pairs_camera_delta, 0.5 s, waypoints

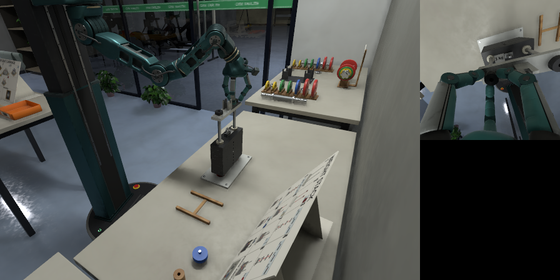R 100 -163 919, 5 86 50, -97 16 -18, 28, tips 0 -21 151, 20 11 153, -20 12 152. Base. Camera 636, -4 -86 -51

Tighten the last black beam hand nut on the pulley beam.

position x=-4 y=-2 z=-2 rotation rx=+0.1 ry=-6.6 rz=-3.5 grip=+2 thumb thumb_x=+0 thumb_y=+0 thumb_z=+0 index index_x=+2 index_y=+0 index_z=-2 middle middle_x=-1 middle_y=+1 middle_z=+0 | base forward=+0 left=+0 turn_left=+0.0
